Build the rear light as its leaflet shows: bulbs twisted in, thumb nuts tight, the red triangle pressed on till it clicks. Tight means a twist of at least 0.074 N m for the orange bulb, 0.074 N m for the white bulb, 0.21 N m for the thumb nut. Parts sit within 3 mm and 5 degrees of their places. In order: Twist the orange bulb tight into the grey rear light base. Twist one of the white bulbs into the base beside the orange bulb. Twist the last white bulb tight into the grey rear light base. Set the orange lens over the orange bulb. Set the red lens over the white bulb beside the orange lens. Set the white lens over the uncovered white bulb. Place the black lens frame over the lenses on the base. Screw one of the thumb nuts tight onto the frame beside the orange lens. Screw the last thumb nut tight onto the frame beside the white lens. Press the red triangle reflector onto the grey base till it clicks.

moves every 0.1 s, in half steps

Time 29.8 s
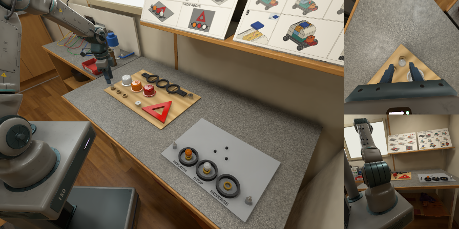C543 R409629455500600500494500600043e385518388

hold
hold
hold
R500520500
R500540502
R500544502
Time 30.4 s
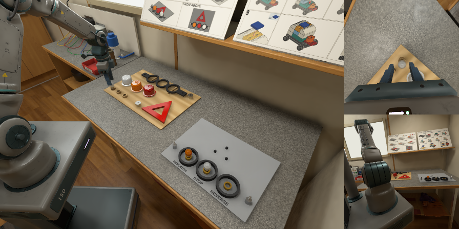C543 R409633455500600500494500600043e386520390

R500532500500500498500
R500516498
hold
hold
R500500500
hold
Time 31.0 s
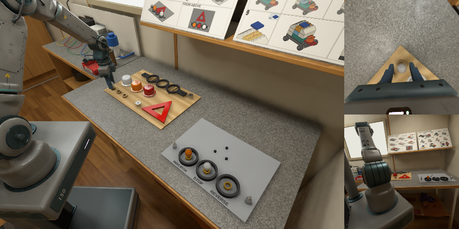C543 R409637455501600500494500600043e386522392

hold
hold
R500498498500500500479
hold
hold
R500500500
hold
R500500500500500500497
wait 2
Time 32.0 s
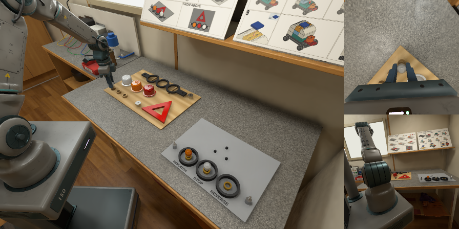C543 R409637455501600500494500600024e386522392

R502476498
R509452491500498500500
R531444465500494500500
R556452437500492500500
R571466418500490502500
